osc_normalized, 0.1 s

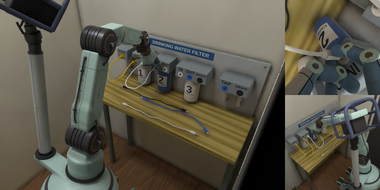R 568 61 197, 50 -3 -87, 87 -2 50, 19, tips 0 28 101, 11 0 142, -12 3 143. Base. Camera -407 -548 821, 66 47 -58, 57 -82 -1

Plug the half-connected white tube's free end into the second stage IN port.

[0.008, -0.001, 0.000, 0.000, 0.000, 0.000, 0.94, 0.000, 0.000, 0.000, 0.000, 0.000, 0.000, 0.000, 0.000, 0.000, 0.000, 0.000, 0.000]
